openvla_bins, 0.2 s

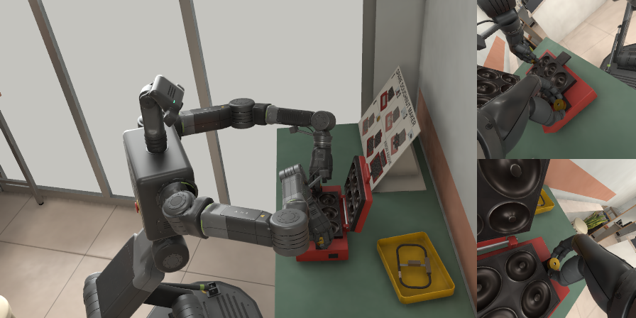R 257 251 1701, 13 77 62, 50 49 -71, 21, tips 15 28 124, 24 64 125, 6 64 125, -10 42 56, -22 41 51. L 273 88 1898, 13 77 62, 25 -63 74, 21, tips 15 -28 125, 24 -64 126, 6 -64 126, -10 -43 56, -22 -42 51. Base. Camera 1372, -12 -77 -62

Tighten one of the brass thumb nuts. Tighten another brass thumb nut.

128 127 127 123 94 102 63 128 127 128 128 129 128 128 129 128 128 128 128 128 128 128 128 127 127 124 94 100 62 127 129 128 128 127 128 128 127 128 128 128 128 128 128 128 128 128 128
